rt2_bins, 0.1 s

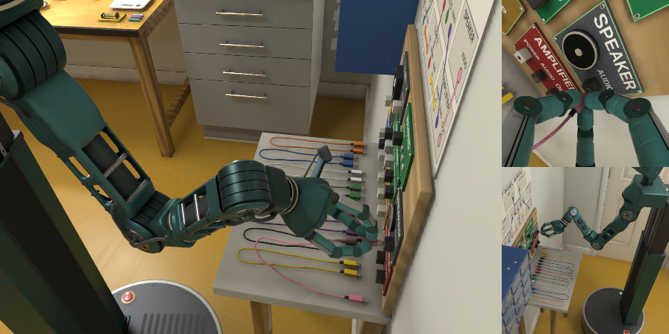R 586 -117 175, 83 -15 -53, 11 -90 42, 7, tips 0 -14 153, 7 4 150, -12 7 152. Camera 447 -539 746, -6 72 -69, 100 3 -6

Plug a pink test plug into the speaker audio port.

0 128 128 128 128 128 128 255 128 128 128 128 128 128 128 128 128
